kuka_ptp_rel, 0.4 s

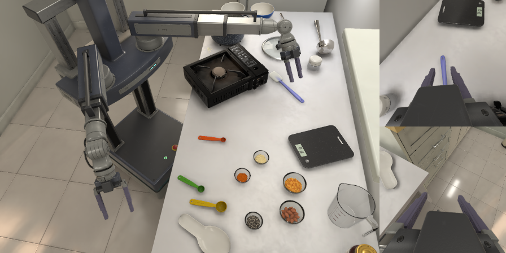R joints 36 15 41 0 -51 0, 540 -526 107, 51 -37 -78, -59 -81 0, 80. L joints 29 111 130 30 -69 -58, 738 426 99, 53 -23 -81, -40 -92 0, 40. Torso joints 584. Camera 1017 -587 1047, -43 42 -80, 78 62 -9

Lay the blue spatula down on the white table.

R: PTP_REL {A1 0.01, A2 0.3, A3 0.3, A4 0.01, A5 -0.39, A6 -0.01}
L: PTP_REL {A1 -0.12, A2 0.0, A3 0.0, A4 -0.50, A5 -0.18, A6 0.30}
